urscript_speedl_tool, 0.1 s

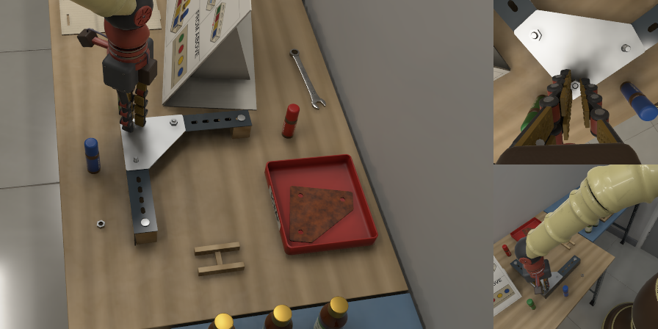R -108 1010 844, 0 100 0, -39 0 -92, 11. Camera 1079, 9 80 60, 99 -11 0

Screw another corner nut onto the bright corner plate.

speedl(in_tool([0.000, 0.000, 0.000, 0.00, 0.03, 1.93]), a=5)
rq_move(255)
